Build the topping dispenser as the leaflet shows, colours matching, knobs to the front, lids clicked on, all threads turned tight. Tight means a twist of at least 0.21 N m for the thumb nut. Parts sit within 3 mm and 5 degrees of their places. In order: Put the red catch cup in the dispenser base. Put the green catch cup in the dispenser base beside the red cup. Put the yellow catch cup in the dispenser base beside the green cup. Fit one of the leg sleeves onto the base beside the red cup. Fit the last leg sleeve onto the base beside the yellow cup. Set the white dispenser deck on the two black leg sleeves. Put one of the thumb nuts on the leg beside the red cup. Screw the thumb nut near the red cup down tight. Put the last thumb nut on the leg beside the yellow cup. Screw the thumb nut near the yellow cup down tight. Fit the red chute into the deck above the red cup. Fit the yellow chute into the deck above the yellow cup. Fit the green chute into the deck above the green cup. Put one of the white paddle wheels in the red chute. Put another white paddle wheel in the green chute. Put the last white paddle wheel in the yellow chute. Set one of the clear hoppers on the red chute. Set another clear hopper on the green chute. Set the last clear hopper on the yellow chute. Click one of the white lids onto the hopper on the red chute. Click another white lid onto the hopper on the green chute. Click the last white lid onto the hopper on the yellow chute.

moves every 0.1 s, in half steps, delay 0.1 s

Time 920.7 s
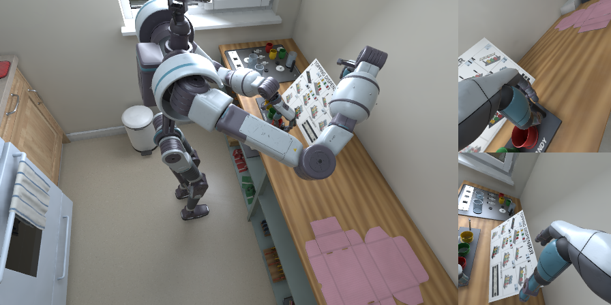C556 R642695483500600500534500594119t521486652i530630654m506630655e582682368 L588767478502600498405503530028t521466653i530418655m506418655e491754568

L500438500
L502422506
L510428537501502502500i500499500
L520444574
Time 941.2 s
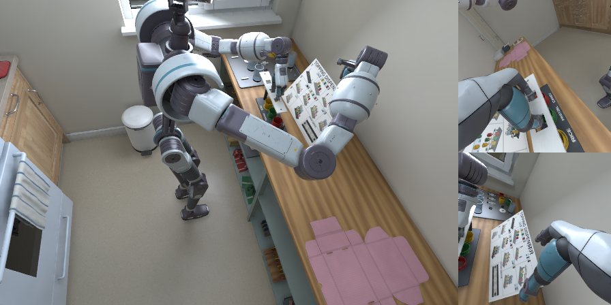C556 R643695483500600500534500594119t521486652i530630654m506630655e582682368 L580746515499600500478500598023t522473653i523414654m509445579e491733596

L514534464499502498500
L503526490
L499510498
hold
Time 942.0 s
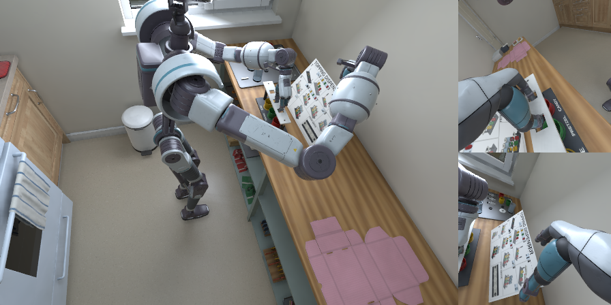C556 R642695483500600500534500594119t521486652i530630654m506630655e582682368 L584753505500600500478500598023t522473653i523414654m509445579e495737590

L501514502
L500512500
L500512500
L500508500
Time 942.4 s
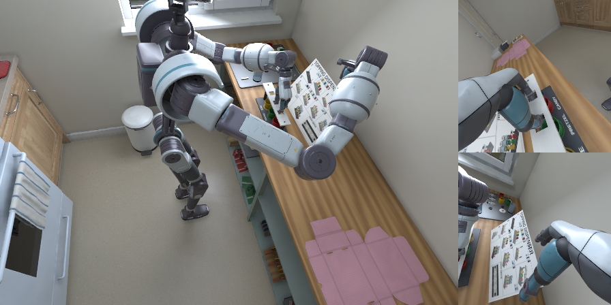C556 R642695483500600500534500594119t521486652i530630654m506630655e582682368 L585756505499600501478499597023t522473653i523414654m509445579e495738589

hold
hold
hold
L499508498
L497518499
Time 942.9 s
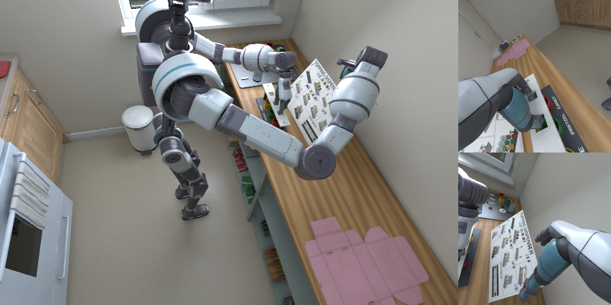C556 R643695483500600500534500594119t521486652i530630654m506630655e582682368 L585757505499600501478499597023t522473653i523414654m509445579e494738589

L498520501
L501514502
L502508499
hold
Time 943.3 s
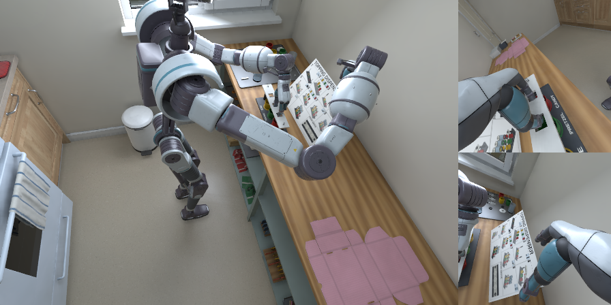C556 R642695483500600500534500594119t521486652i530630654m506630655e582682368 L584760505499600501478499597023t521472653i523413655m509445579e493739589

hold
hold
Lt503481496i503519495m500499500
L500506500t501493499i501507499
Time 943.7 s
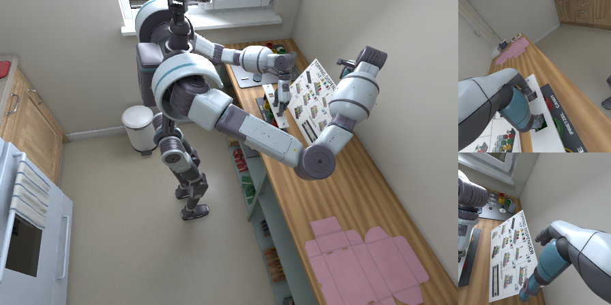C556 R642695483500600500534500594119t521486652i530630654m506630655e582682368 L584761505499600501478498597023t521473653i523413654m509445579e493739589

Lt500501500i500499500m500501500
Lm500501500
Li500499500
Lt500501500
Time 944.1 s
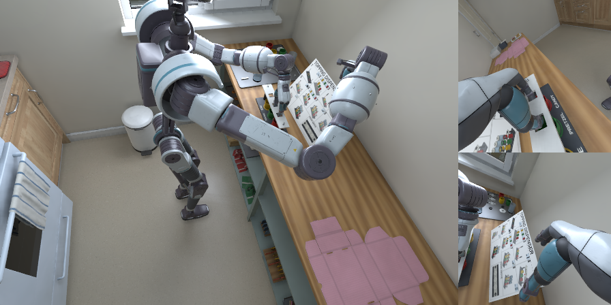C556 R642695483500600500534500594119t521486652i530630654m506630655e582682368 L584761505499600501478499597026t521475653i523412655m509445579e493739589

Lt500502500i499498500
Lt500504500i499496500
hold
L500500500500502500500t500501500m500500504
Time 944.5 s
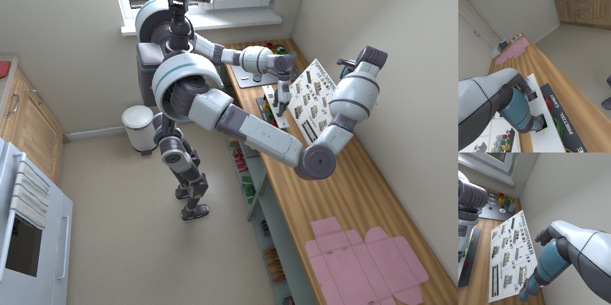C556 R642695483500600500534500594119t521486652i530630654m506630655e582682368 L584761505499600501478499597029t521477653i522409655m509445579e493739589

L500498500m500500507
L500484500m500499509
L500468500m500500508
L500458500m500500507
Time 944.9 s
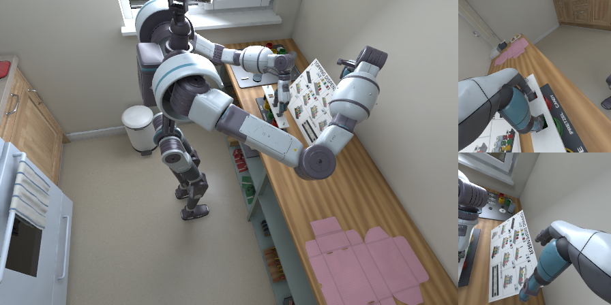C556 R643695483500600500534500594119t521486652i530630654m506630655e582682368 L584760505499600501478499598031t521478653i522407655m509445586e494739589

L500462500
L500478500
hold
L500500500
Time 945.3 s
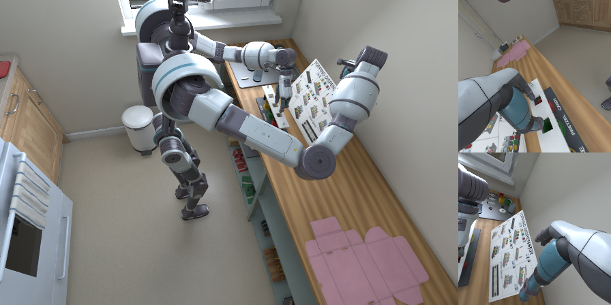C556 R642695483500600500534500594119t521486652i530630654m506630655e582682368 L584753505499600501478499598031t521478653i522407655m509446592e496736590

hold
hold
Lt500503501i500494501m499500505
Lt500514502i501485502m498497524
Lt500527501i503476501m497472550
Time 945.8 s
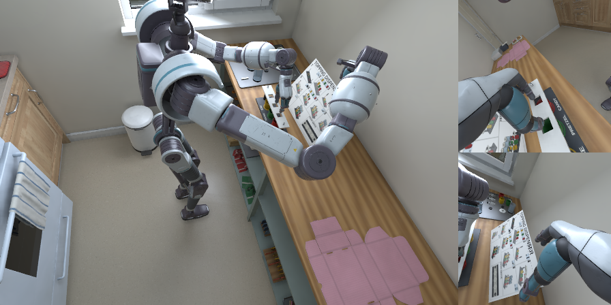C556 R642695483500600500534500594119t521486652i530630654m506630655e582682368 L584753505499600501478499598035t521480653i522403655m508446596e496736590

Lt500530498i507472498m498434554
Lt500522497i505482498m499437535
Li505488498m500453511
Lm500479500
